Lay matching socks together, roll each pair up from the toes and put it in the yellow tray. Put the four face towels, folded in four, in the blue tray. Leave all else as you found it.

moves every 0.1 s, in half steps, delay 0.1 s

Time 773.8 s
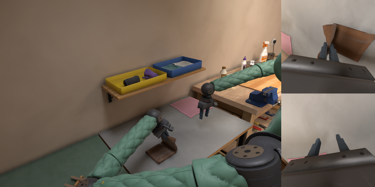C526 R603689528494600496418493443051e727596529 L530690480538588528429547448009e446650358

Re487496506 L466510471513500484500
L466512473513500484500
L467514474514500482500
L467520476512500481500
L466528473511500483500
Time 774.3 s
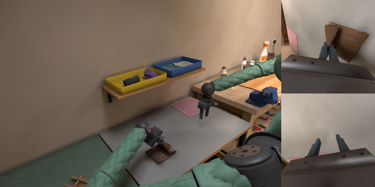C526 R603688528494600496418493443051e727596529 L521694473551577538438564455009e445652337

L464534472513500484500
L466534471514500482500
L474530479510500485500
L479528483509500489500
L486528488508500490504
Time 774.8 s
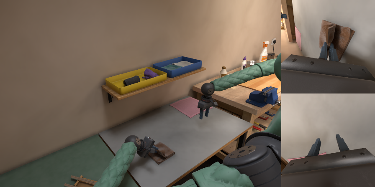C526 R603688528494600496418493443051e727596529 L513703467561565545448576462008e447655321

L487524488507500492500
L490516492504500495500
L498504495
hold
hold
hold
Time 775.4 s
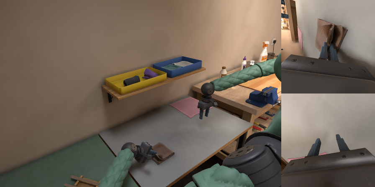C526 R603688528494600496418493443051e727596529 L510707465564560547451580465008e448658317

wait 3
L503498499
hold
L503498499
hold
hold
L503494499500500500510
L504492502500500500507
L504492502
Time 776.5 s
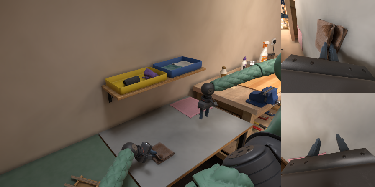C526 R603688528494600496418493443051e727596529 L511707465564560547451580465008e448658317

L504492502500500500512
L504492500
L504492500499500502515
L504492502
L502492501499500502505
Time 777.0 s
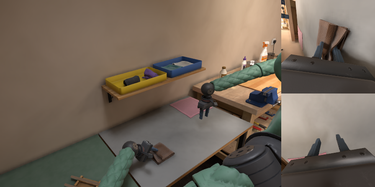C526 R603688528494600496418493443051e727596529 L511706466564561547451579464030e448658318

L497496497496500505500
L492496493494500509505
L490496492494500509500
L489498489494500510500
L486498486492500510500
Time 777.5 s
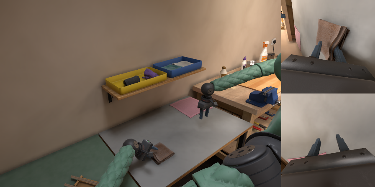C526 R603688528494600496418493443051e727596529 L510705465561565545447576462040e447656318

L483500484492500510500
L479500483494500510500
L479498483494500510503
L483486484490500513500e491480511
L486476488487500516500e488476519
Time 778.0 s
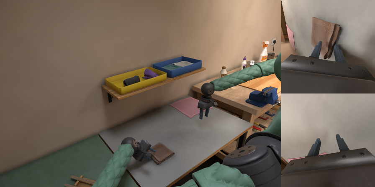C526 R603688528494600496418493443051e727596529 L505706462555573540441568457040e446652317

L487468490486500518500
L489466489486500518500
L489466489488500519500
L489468489489500517500
L492478493492500510500
